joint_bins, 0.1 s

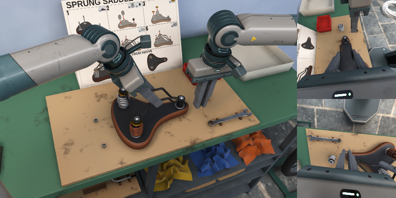R joints 109 41 -96 116 -75 89 -103, 527 -182 101, 0 0 -100, 6 100 0, 12. L joints 104 29 -95 103 114 -56 -20, 579 -45 126, -1 -57 -82, -100 0 1, 50. Torso joints 591. Base. Camera 109 207 676, 61 -31 -73, -38 -92 8

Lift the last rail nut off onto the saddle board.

129 128 122 131 124 123 166 0 130 127 130 127 130 126 128 80 128 128 128 128
